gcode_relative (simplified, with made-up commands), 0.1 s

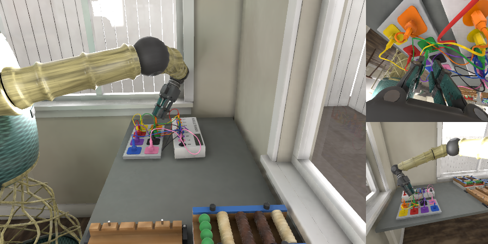R 696 113 120, -59 -25 -77, 39 -92 1, 21. Camera 391 -962 574, 34 85 -41, 93 -38 -2

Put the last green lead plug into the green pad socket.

G91 G1 X10.0 Y-5.8 Z24.4 A0.8 B-1.7 C0.0 S60.8
